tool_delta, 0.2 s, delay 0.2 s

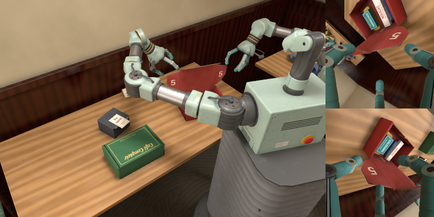R 388 799 1222, -48 84 -26, -78 -54 -32, 74, tips 0 -45 147, 39 22 146, -39 23 146. L 37 759 1164, 63 75 18, -73 66 -19, 99, tips 0 58 147, 50 -29 147, -50 -29 146. Base. Camera 1796, 0 67 74, 100 0 0

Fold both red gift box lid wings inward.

R431527494494503496499t500500500i500500500m500500500 L475511517490514507501t500501500i500500500m500500500 B500500500
